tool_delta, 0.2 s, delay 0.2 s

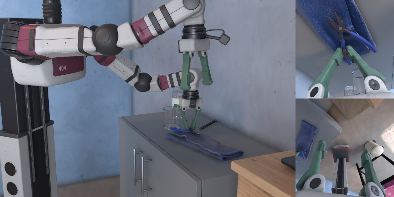R 135 153 910, 7 100 -6, -65 0 -76, 100. L 175 408 1333, -1 100 -1, -97 -1 -24, 9. Camera 457, 0 21 98, 100 0 0

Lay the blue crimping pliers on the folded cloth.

R499500500 L500497522502499501515
